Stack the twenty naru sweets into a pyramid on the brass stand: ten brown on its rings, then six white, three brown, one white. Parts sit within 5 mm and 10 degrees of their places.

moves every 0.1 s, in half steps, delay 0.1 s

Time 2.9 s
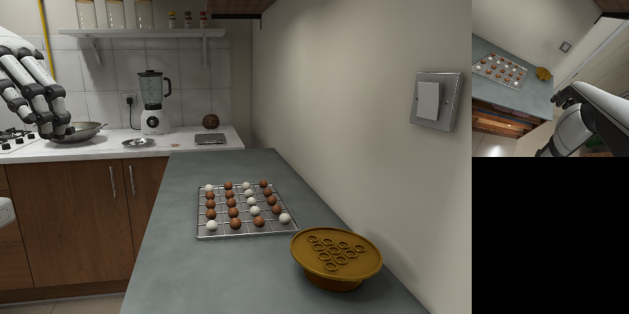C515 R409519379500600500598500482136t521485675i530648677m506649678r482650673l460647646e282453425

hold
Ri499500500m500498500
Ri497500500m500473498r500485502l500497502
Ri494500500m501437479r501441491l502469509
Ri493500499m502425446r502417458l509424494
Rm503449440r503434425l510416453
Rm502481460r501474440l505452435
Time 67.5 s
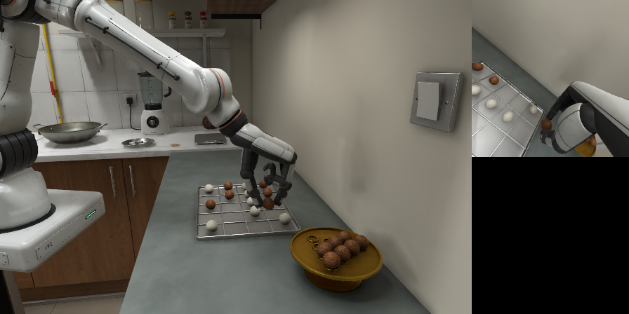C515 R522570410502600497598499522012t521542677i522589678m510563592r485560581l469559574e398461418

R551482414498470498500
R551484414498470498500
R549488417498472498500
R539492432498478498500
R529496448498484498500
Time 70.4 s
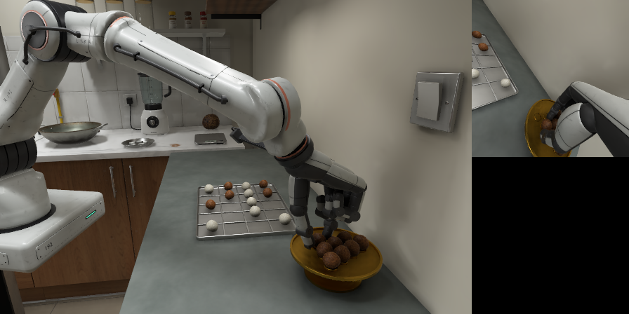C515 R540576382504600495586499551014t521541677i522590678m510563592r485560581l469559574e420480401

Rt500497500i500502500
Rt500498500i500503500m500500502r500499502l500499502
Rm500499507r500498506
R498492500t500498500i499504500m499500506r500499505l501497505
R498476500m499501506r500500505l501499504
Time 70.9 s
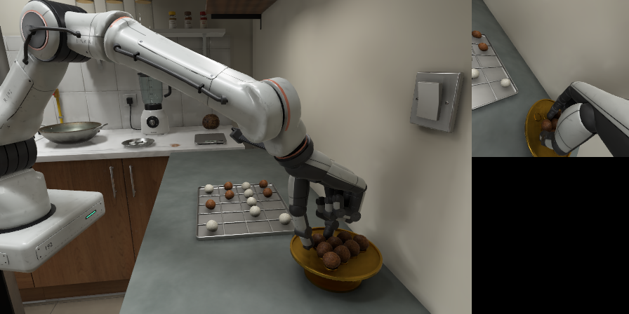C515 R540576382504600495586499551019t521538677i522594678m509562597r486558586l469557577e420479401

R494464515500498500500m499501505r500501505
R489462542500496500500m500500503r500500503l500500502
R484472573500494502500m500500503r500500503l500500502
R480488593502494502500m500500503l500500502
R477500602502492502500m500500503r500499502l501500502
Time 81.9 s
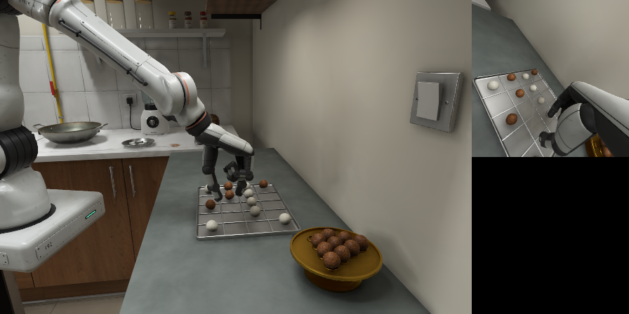C515 R491576439502600495585501552022t521536677i522597678m509562605r486557594l470555584e377453425

R447514541508488503500
R466510529506492503500
R478508517
R491502507502498502500
R496500501
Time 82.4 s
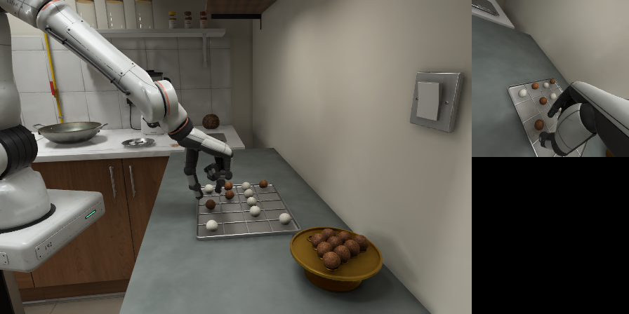C515 R480579448500600499581500559022t521536677i522597678m509562605r486557594l470555584e373453425

hold
hold
R503520506
R506540511
R503544510
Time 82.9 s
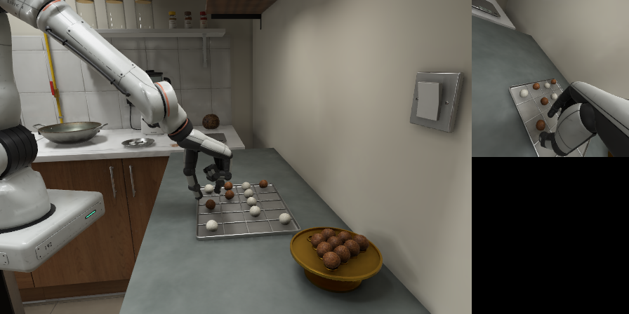C515 R480582449500600500581500559022t521536677i522597678m509562605r486557594l470555584e377453425

R501530504t500503500i499498500
R498516502t500505500i499496500
R500508500t500505500i500496500
Rt500505500i500495500
Rt500504500i500495500
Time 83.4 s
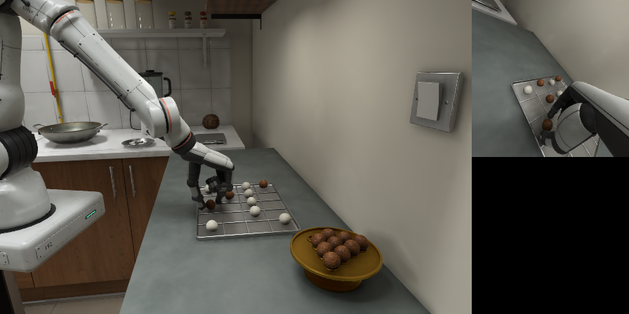C515 R481588450500600500581500559015t521541677i521594678m509562605r486557594l470555584e381454426

Rt500504500i500495500
Rt500501500i500499500
R498496498t500504499i500496499m500500498r500500498l500500499
R498486498t501506498i501494498m500499495r500500496l501501496
R503472494r500500496
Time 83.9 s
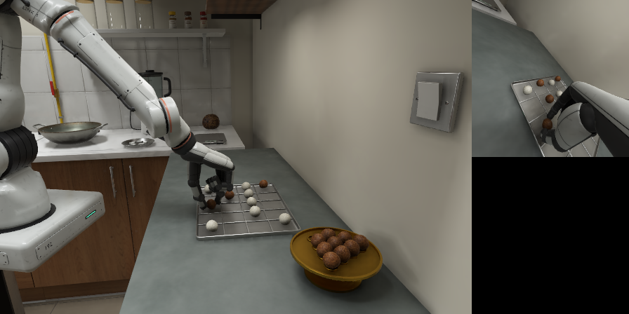C515 R481587450500600500581500559011t521544677i521591678m509562603r486557592l470556583e380454426

R523462475t500507498i501493498m500500495r500500496l501501496
R542462452500502500500m500500495r500500496l501501497
R558464438m500500496r500500496l500501497
R567468428498502500500m500500496r500501496l500501497
R569470426498504498500m500500496r500501496l500501497
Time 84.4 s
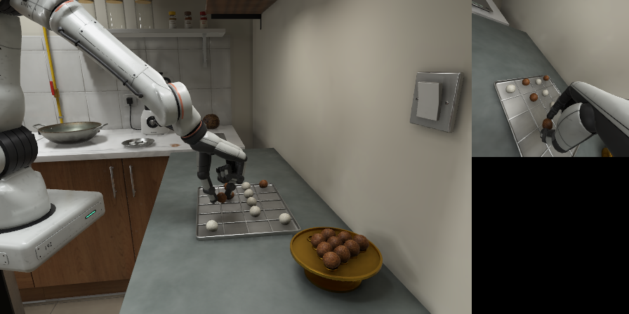C515 R493578437500600500581500558010t521544676i522590678m509562596r486557585l470558577e384455423

R569472426498504498500
R567472426497504496500t501507499m500501497r499502498l500501498
R569476426497504496500
R569476426497504496500
R569478426496504499500
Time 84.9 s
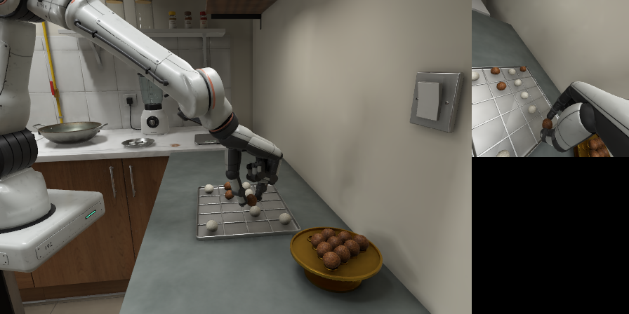C515 R512571418501600498583500556011t521544677i522590678m509563591r486559582l469559574e397460417

R569478426496504497500
R569482428497504496500
R567484428497504496500
R565488429497504496500
R553492442497504496500
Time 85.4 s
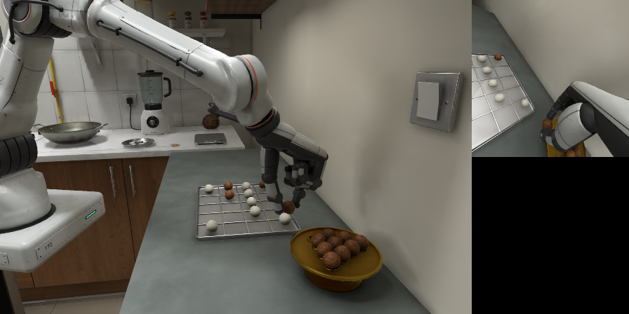C515 R531567397502600496585500553011t521544677i522590678m509563591r486559582l469559574e411470409

R537498459
R523498475
R512500486
R505500495
hold
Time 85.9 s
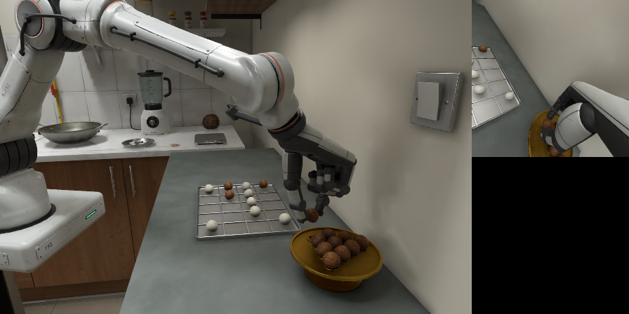C515 R538567391503600495585500552011t521544677i522590678m509563591r486559582l469559574e416475405

hold
hold
R498516498
R500534498
R500540498
R500528498500500498500
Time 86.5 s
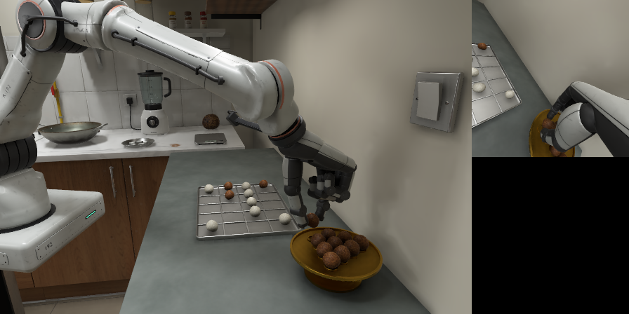C515 R538572390503600495586500552011t521544677i522590678m509563591r486559582l469559574e418476405

R499518496
R499510496t501505498i501496499r500501499
R500504498t500502500i500498500
Rt500499500i500501500r500499500
R498498500t500499500i500501500r500499501
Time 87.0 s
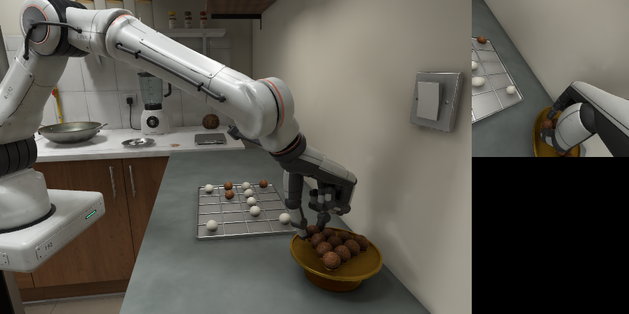C515 R539576390504600495586499552012t521543677i522591678m509563591r486560582l469559574e419477404

Rt500498500i500502500
Rt500498500i500502500
Rt500497500i500502500
Rt500496500i500501500m500500503r500500503l500499502
R498490500t500495500i499502500r500499506l501497504
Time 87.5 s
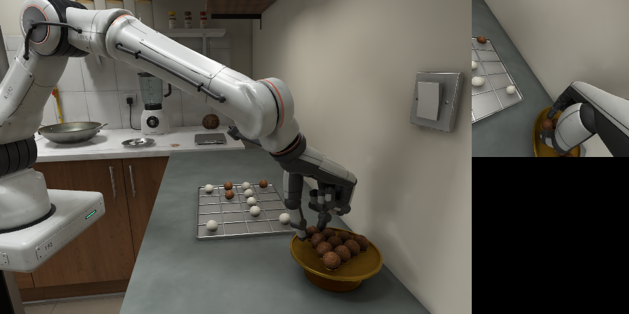C515 R539576390504600495586499552017t521540677i522594678m509563591r486559583l469559574e419477404

R498476500t500497500m500499509r500499506l500499503
R494464515500504500500r500499507l501497504
R487464540502512502500i500501500m499501506r500499504l501498504
R479478569502520502500m499500503r500500503l501498504
R474502590504526501500m500500503r500500502
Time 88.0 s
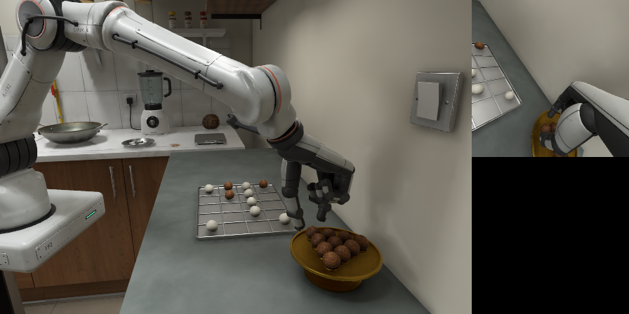C515 R537570396503600496589499546022t521536677i521597678m509562601r486557592l470555581e414471409

R471520599504530501500i500499500m500500503l500500502
R471530597504530501500m500501503l500501502
R473528586504526501500
R479524565502520502500
R486518544502514502500
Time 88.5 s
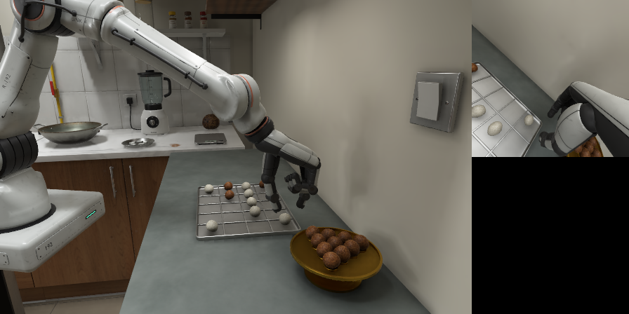C515 R530576420501600499598499522022t521536677i522597678m509562605r486557594l470555584e407465420

R491512525502510502500
R496506513
hold
R496500501500500500500
hold
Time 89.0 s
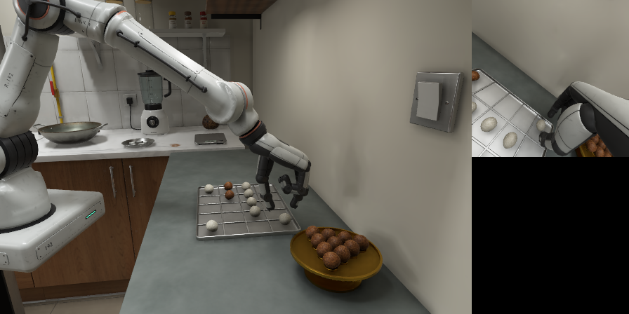C515 R529579425500600500599500516022t521536677i522597678m509562605r486557594l470555584e406465422

hold
R504518501
R510536503
R508540503
R504528501t501504500i500496500
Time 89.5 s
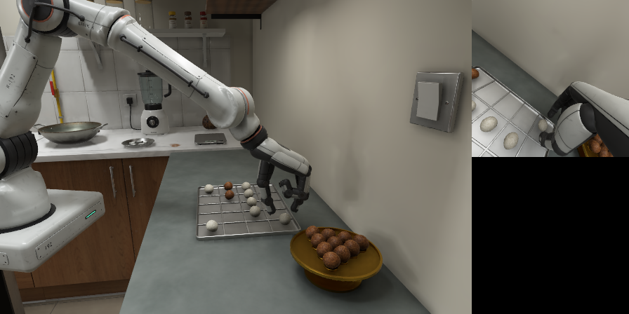C515 R530584426499600500599501516022t521536677i522597678m509562605r486557594l470555584e410467422

R500516500t500506500i500494500
R498508500t500506500i500494500
Rt500505500i500494500
R498498498t500505500i500494500
Rt500502499i500497499
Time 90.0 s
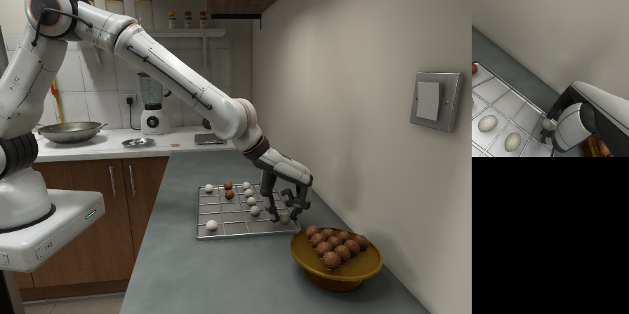C515 R531588426500600500599500516012t521543677i522591679m509562605r486557594l470555584e412468422

Rt501505498i501494498m500500497r500500498l501501498
R498498498t501507498i501493498m500499495r500500496l501501496
R500484498m500500495r500500496
R501470494t500508498m500500495r500500496l501501496
R508456473500506500500m500500496r500500496l501501497
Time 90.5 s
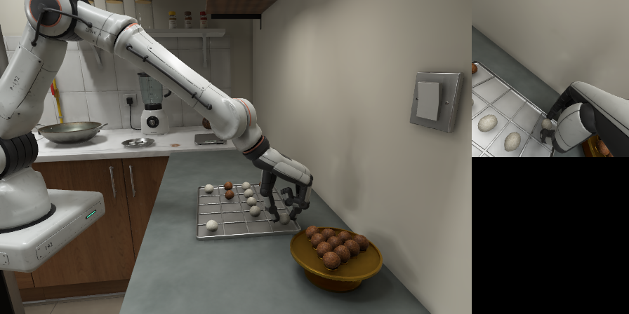C515 R531586426500600500599500516011t522543677i522589678m509562600r486557590l470556580e410467422

R515452449500512500500i501493498m500500496r500501496l500501497
R523448430500520500500m500500496r500501496l500501497
R527450418500528500500t501507499m500500496r500501496l500501497
R528452411500530500500m500501496r499501497
R528458411500530500500
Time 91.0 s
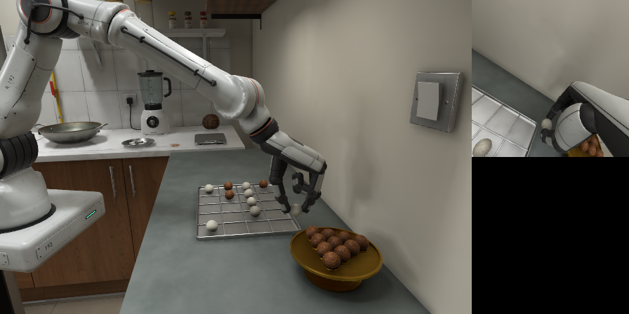C515 R537573410500600501600500498011t521543677i522589678m509563593r486558583l470558575e410467418

R530460411498530500500r499502499
R532462411498532500500
R530466411498530500500
R529470413498528498500
R523482430498524498500
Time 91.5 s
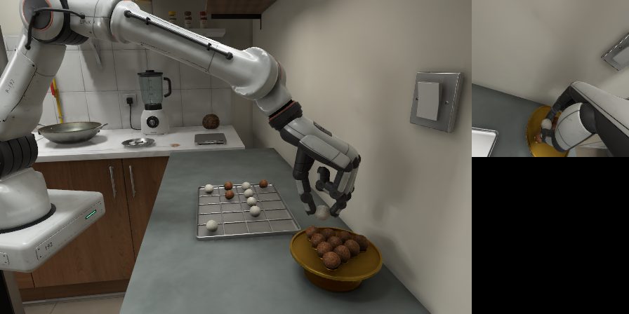C515 R546564386499600501596501471012t521543677i522589678m509563592r486560582l469558574e416472412

R517492449498518498500
R512498468498510498500
R506500481498506500500
R501500492
hold
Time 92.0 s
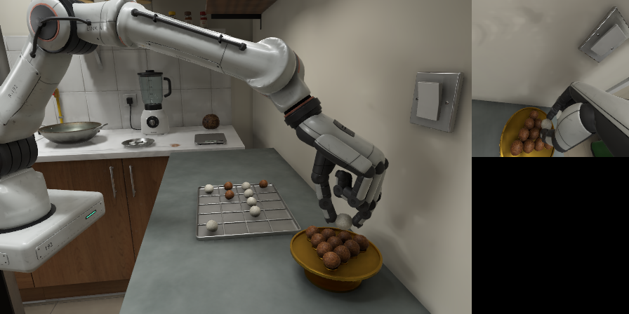C515 R550562375500600501591501459012t521543677i522589678m509563592r486560582l469558574e419476410

R498500500498500498500
R498498500
hold
R498500500
R498510500
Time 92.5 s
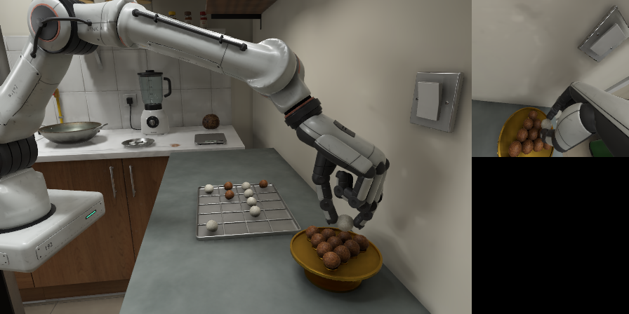C515 R550562375500600500591500459012t521543677i522589678m509563592r486560582l469558574e419476410

R498522500
R498526500
R498524498
R496516499
R498510500t500505499i500495499
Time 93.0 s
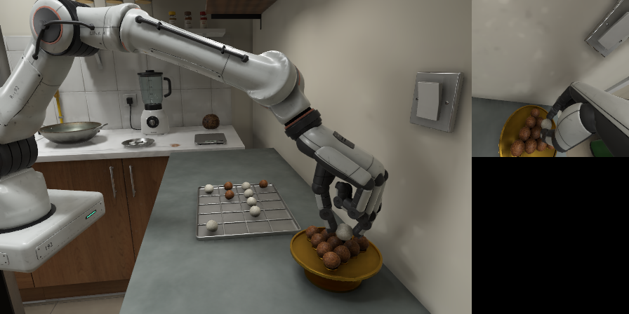C515 R549569375500600500591500459012t521543677i522589678m509563592r486560582l469558574e420477410

R498504500t500502500i500498500
R498502500t500499500i500501500l500500501
Rt500499500i500501500l500500501
Rt500498500i500502500l501500500
Rt500498500i500502500l501500499
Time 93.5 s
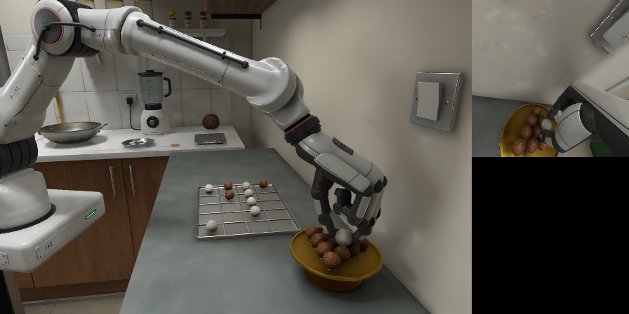C515 R550570375500600500591500459015t521541677i522591679m509563592r485560582l469558575e420477410

Rt500496500i500504500m500499502r500499502l501499501
Rm500499507l500499502
R498490500t500498499m500500506r500499503l501497504
R498476500t500498499i499502499m499501506r500500503l501497505
R490466513m499501505r500500503
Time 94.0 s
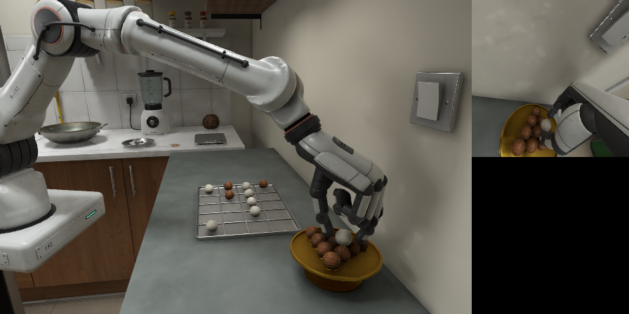C515 R550568375500600500591500459021t521537677i522596678m509563598r486559586l469555579e420477410

R473468538m500500503r500500503
R458480564m500500503r500500503l501500503
R446496582m500500503r500500503
R442512593500502502500r500500503
R440520593m500499502r500500503l500501502
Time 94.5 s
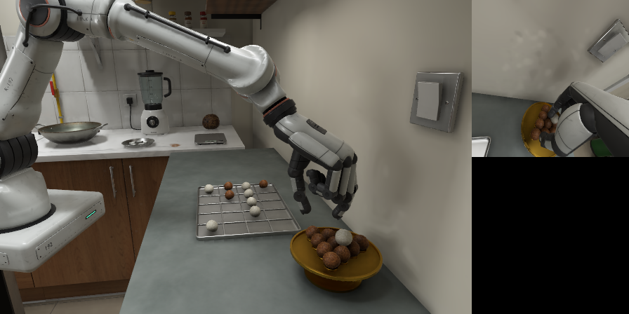C515 R539565392501600500591499458022t521536676i521597678m509563604r486559591l470554583e409467418

R442522593m500499502r500499502
R440524593r500499502
R442526593502502502500r500499501
R442528591
R442528591
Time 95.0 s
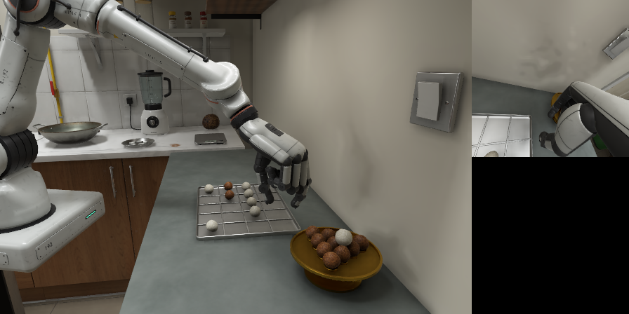C515 R523572417501600500590499457022t521536676i521597678m509561605r486557594l470555585e398460426

R441528589500500502500
R448528582500502502500
R458524564
R469516542
R481510525
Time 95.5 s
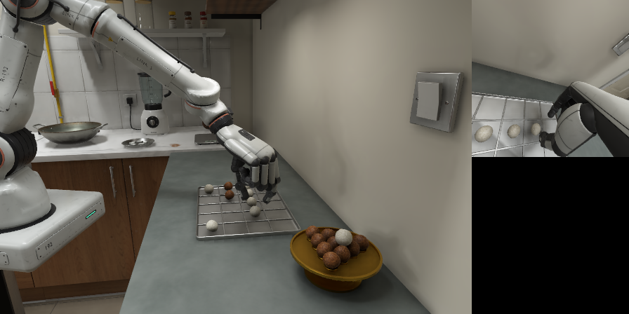C515 R511578436501600499590499456022t521536676i521597678m509561605r486557594l470555585e393458431

R490506513
R495502505
hold
hold
hold
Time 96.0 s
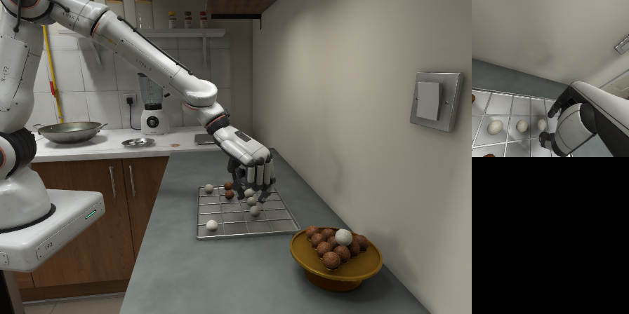C515 R510579438500600500590500456022t521536676i521597678m509561605r486557594l470555585e393458432

hold
R506518497
R511536494
R509540495
R505528495t500502500i500498500
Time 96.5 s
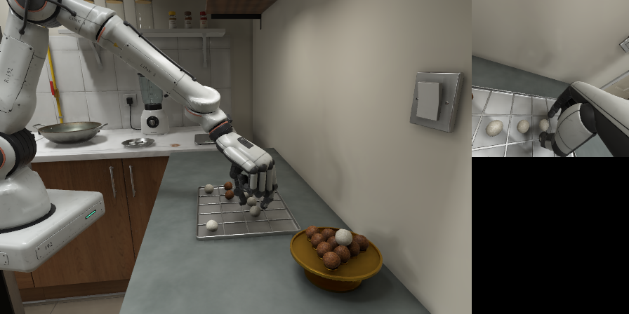C515 R512585438500600500590500456022t521536676i521597678m509561605r486557594l470555585e397460432

R502516498t500504500i500496500
R498508498
Rt500504500i500496500
R498498498t500503500i500496500
Rt500503500i500496500
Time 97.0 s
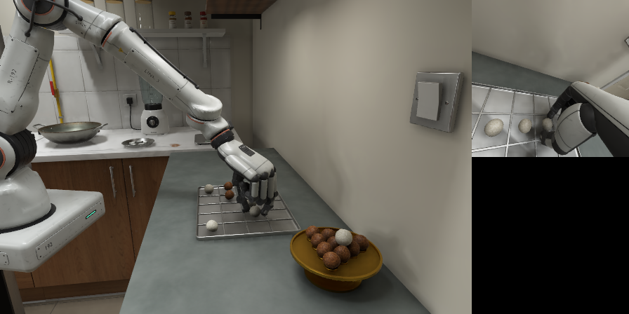C515 R512588438500600500590500456014t521542676i522592678m509561605r486557594l470555585e399461433

Rt500503500i500496500
Rt500499500i499500500
Rt500502499i500497499m500500499r500500499l501500499
Rt501505498i501494498m500499495r500500496l501501496
Rt501506499r500500496
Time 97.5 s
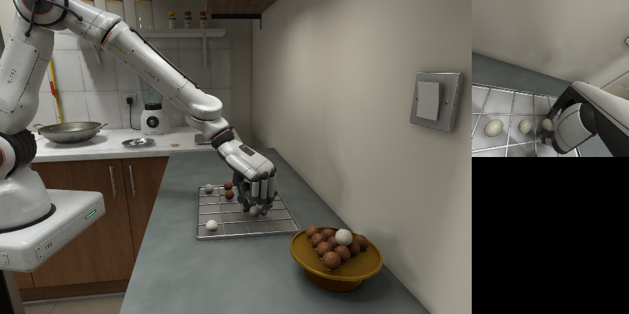C515 R513588438500600500590500456012t521542676i522590678m509561604r486557592l470555583e399461433

Rm500500495r500500496l501501496
R497498496m500500495r500500496l501501496
Rr500501496
Rm500500496r500501496l500501497
R498490498m500500496r500501496l500501497
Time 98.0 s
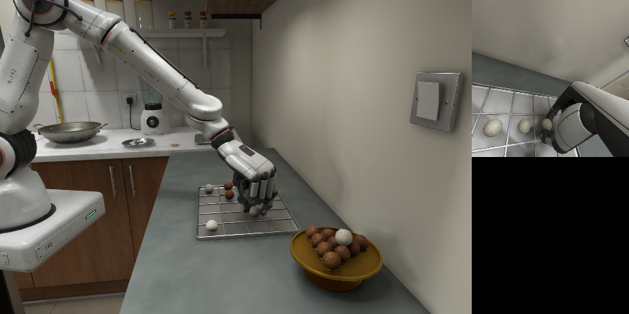C515 R512588437500600500590500456011t522543676i522589678m509561596r486558585l470557577e399461433

R500476498
R510460483t500505499m500501497r499502498l500501498
R529454460
R544454440500500502500
R555456426499500504500
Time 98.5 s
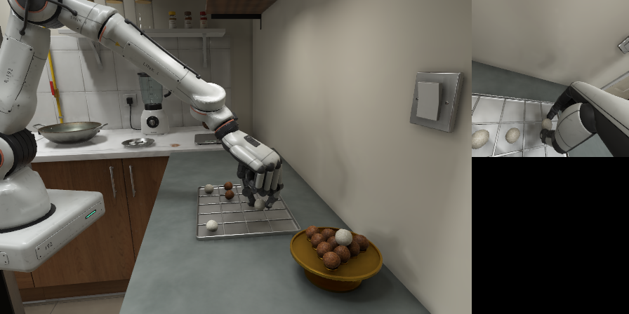C515 R518579430500600500590500456012t521543676i522589678m510562592r486560582l469559574e399460430

R560456419
R560458419498500500500
R560460419498502500500
R562462417496502501500
R563464417
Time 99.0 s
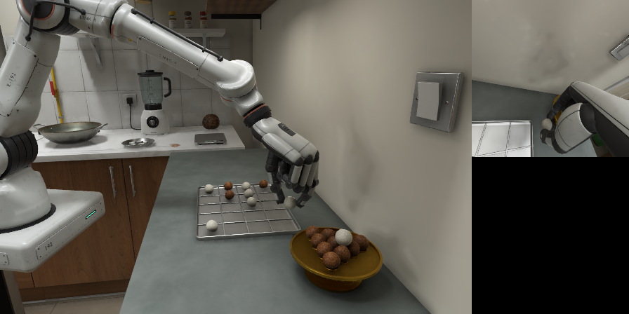C515 R535568408497600499590503456012t521543676i522589678m510562592r485560582l469559574e409466424

R563466417498500500500
R562470419498500500500
R562472417
R553480426498500498500
R543488442496502499500
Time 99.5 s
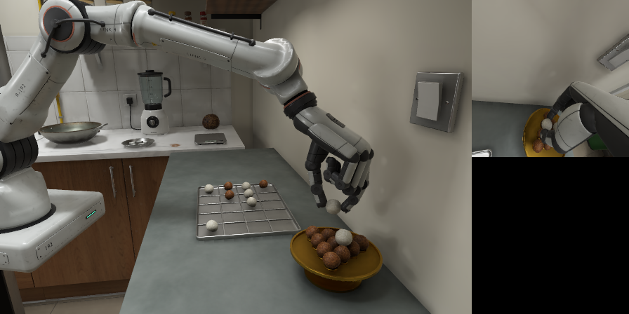C515 R552561387495600498590504456012t521543676i522589678m510562592r485560582l469559574e423478415

R529496462
R517500478498500498500
R508500487
hold
hold
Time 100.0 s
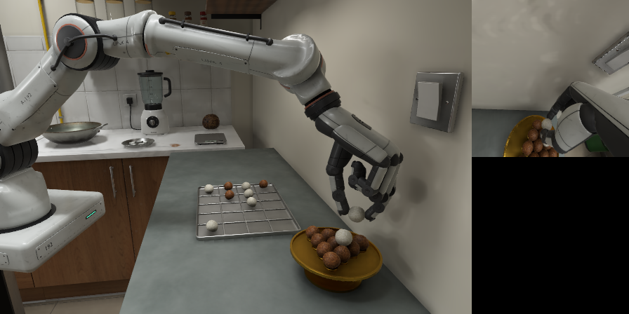C515 R557561380495600497589503455012t521543676i522589678m510562592r485560582l469559574e427484412

hold
hold
hold
R498498502
hold
hold
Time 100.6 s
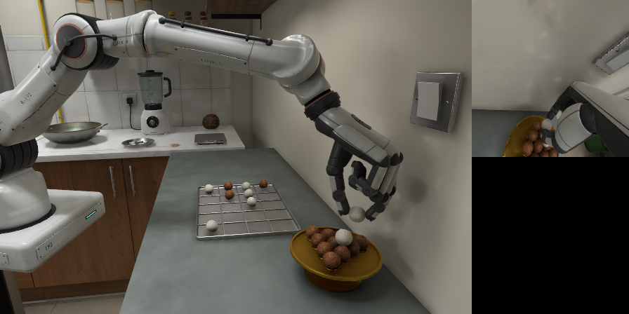C515 R557561381495600496589503455012t521543676i522589678m510562592r485560582l469559574e427483413

hold
R496514499
R496532497
R494536497
R494526497
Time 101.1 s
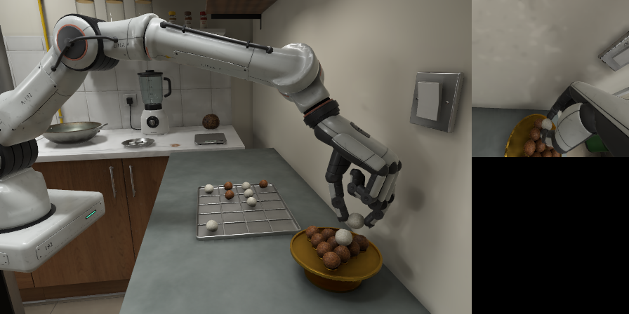C515 R557567380495600496589503455012t521543676i522589678m510562592r485560582l469559574e428484412

R494516497
R496512497t500504499i500497499m500501500
R498506498t500501500i500499500
Rt500499500i500501500m500499500
R498498500t500498500i500501500m500499500
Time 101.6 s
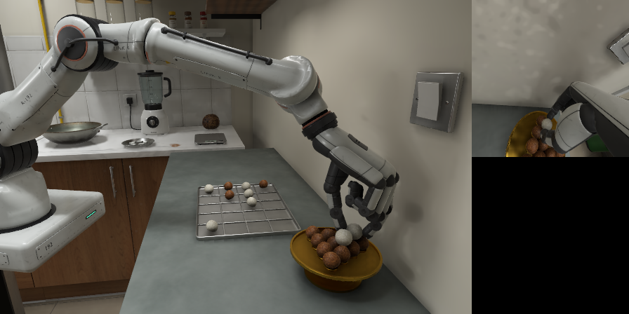C515 R556570380495600496589503455013t521542677i522591678m510563592r485560582l469559574e428484412

Rt500498500i500502500
Rt500498500
Rt500498500m500500503r500499502l500499502
R496496501t500497500i500503500r500497504
R496482501t500497500i499504500m499500509r501496505l501497505
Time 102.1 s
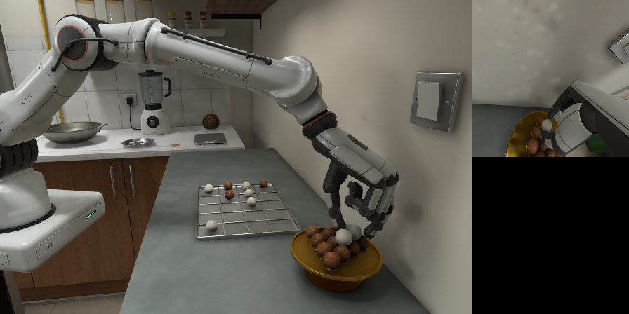C515 R556570380495600496589503455018t521539676i522593678m510562594r486558584l469558576e428484412

R494466501r501497505l501498505
R473456512500494500500i500501500m499501506r500500503
R449456525502486500500m500500503r500500503l500500502
R422470537502478500500m500500503r500500503l500500503
R407490543502472500500m500500503r500500503
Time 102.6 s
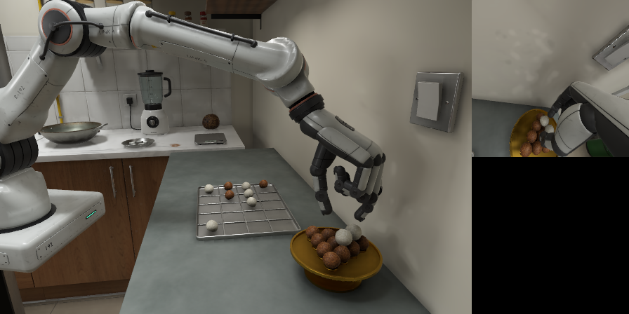C515 R547561385496600496593502464021t521537676i522597678m509561603r486556591l469556582e417473414

R401506548504468499500m500500503l501500503
R400512550504468501500r499501502
R401516548504470501500
R401520548504470501500r500501501
R401524548506468501500
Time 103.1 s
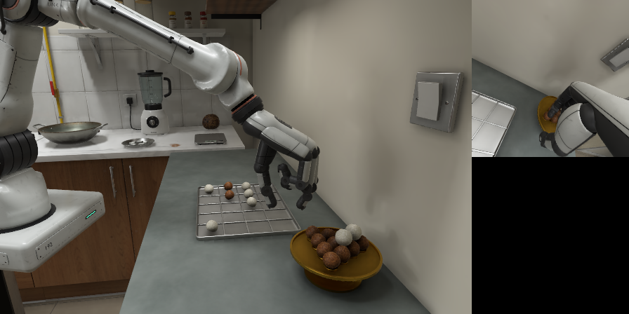C515 R521564398499600497600501492021t521537676i522597678m509561605r486557594l470556585e395459418

R403526547506468501500
R403528547504468501500
R405528547504470501500
R405534547504470501500
R409536544504470501500
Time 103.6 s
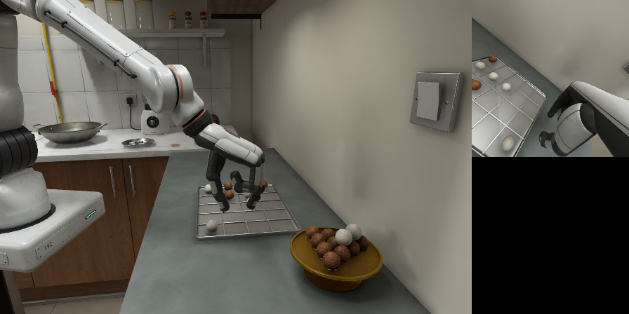C515 R495572411500600498598500521021t521537676i522597678m509561605r486557594l470556585e378454421

R426532534504474501500
R447526525502480502500
R468520516502488502500
R481514509502494502500
R490506501
